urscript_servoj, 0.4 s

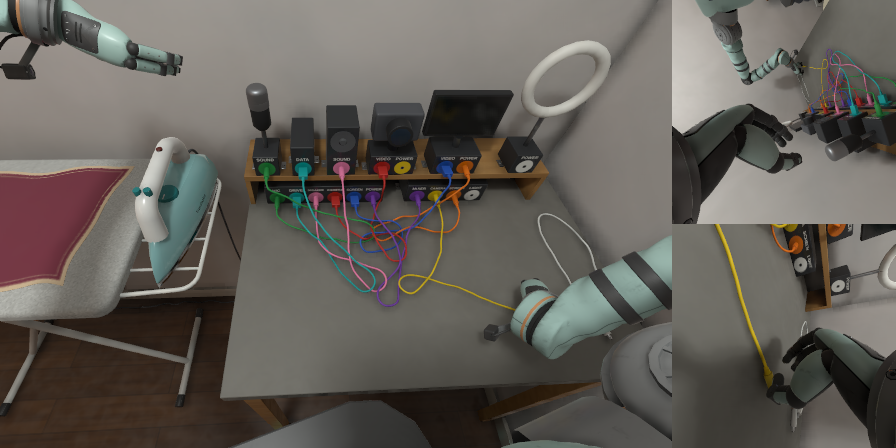R joints 57 91 -121 132 34 -99 150, 228 -493 21, -21 -43 -88, 84 -54 6, 10, tips 14 24 90, 15 56 91, 5 37 62. L joints 84 32 -32 46 148 -100 -102, 636 46 380, 53 -66 -53, 78 63 0, 20, tips 13 -23 105, 18 -55 105, 4 -56 105. Torso joints 267. Base. Head -19 46. Camera 120 -27 607, 57 -22 -79, -32 -95 3
servoj([0.9969, 1.5877, -2.1082, 2.2975, 0.5997, -1.7292, 2.6260]) # right
rq_move(223) # right
set_thumb([0.014, 0.024, 0.090]) # right
set_index([0.015, 0.056, 0.091]) # right
set_middle([0.005, 0.037, 0.062]) # right
servoj([1.4661, 0.5570, -0.5651, 0.8041, 2.5745, -1.7470, -1.7719]) # left
rq_move(192) # left
set_thumb([0.013, -0.023, 0.105]) # left
set_index([0.018, -0.055, 0.105]) # left
set_middle([0.004, -0.056, 0.105]) # left
set_torso([0.267])
set_base([0.000, 0.000, 0.0000])
set_head([-0.3319, 0.8113])

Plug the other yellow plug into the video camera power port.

servoj([0.8978, 1.5189, -2.0423, 2.2299, 0.5792, -1.7431, 2.6652]) # right
rq_move(224) # right
set_index([0.014, 0.056, 0.092]) # right
servoj([1.4657, 0.5561, -0.5652, 0.8022, 2.5744, -1.7473, -1.7733]) # left
rq_move(191) # left
set_index([0.018, -0.056, 0.106]) # left
set_base([0.000, 0.000, 0.0002])
